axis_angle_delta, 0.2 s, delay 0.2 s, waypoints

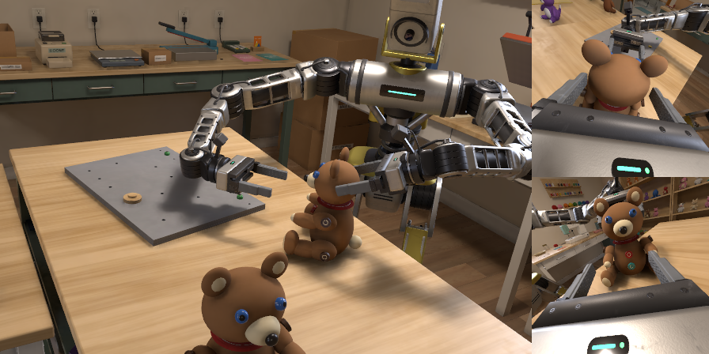R 506 -238 116, 9 100 -2, 100 -9 -1, 94. L 536 -70 171, -9 -90 -42, -99 10 0, 110. Base. Camera 1607 17 625, -89 -22 -40, -28 96 8

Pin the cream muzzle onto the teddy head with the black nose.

right position: -0.1 -0.1 -0.1; rotation: -0.76 -0.53 0.38 1.5; gripper: 11.0
left position: 0.1 0.0 0.1; rotation: 0.36 0.26 0.89 0.4
base: 0.0 0.0 0.0
